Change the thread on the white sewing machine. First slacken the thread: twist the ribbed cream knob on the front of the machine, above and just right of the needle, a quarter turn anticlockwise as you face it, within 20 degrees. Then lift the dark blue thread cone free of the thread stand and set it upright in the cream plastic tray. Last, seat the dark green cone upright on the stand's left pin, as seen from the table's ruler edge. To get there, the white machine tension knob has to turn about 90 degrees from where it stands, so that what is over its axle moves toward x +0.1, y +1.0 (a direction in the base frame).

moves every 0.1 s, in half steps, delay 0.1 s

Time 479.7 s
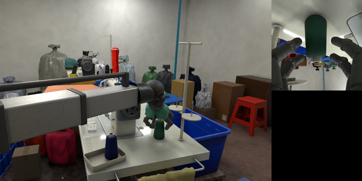C514 R530589456519578560405500531053t519465647i518534647m482534647r482466646e499541402

R499516499487500504500
R500508500
hold
hold
hold
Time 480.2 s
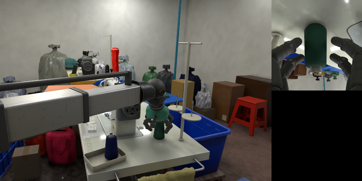C514 R529592456517584552405500531053t519465647i518534647m482534647r482466646e500541407

Rt500509500i500491500m500492500r500508500
Rt500512499i500487499m500488500r500512500
Rt500513499i500487499m500488500r500512500
Rt500511500i500488500m500488500r500512500
Rt500504499i500495499m500495499r500505499
R500500500t500508497i500487495m500487495r500512495
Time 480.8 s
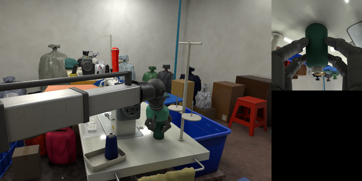C514 R529592456517583552405500531026t519479647i518521647m482522647r482478647e500541407

Rt500514494i500478490m500479491r500520491
Rt500515494r500521491
Ri500478491r500519493
Rt500511496i500481492m500485495r500515495
Rt500508497i500484494m500489496r500511497
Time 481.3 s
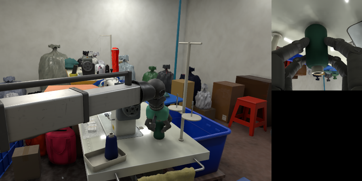C514 R529592456517583552405500531024t519481646i518521646m482519645r482481645e500541407

hold
hold
R500498500t499509497r500512496
R500490500e500490500
R500480500e500480500
R500470500e500470500
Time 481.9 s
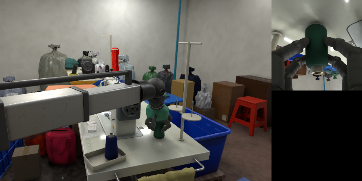C514 R529591456517583553405500531024t519480646i518521646m482520645r482480645e500540407

R500460500e500464497
R500452500t500511496i500482493m500486495r500514495e499458496
R500444500t500512495i500480491m500484494r500517494e497456491
R500444500t500514495i500477490m500482493r500519493e497458491
R499448499e499458496
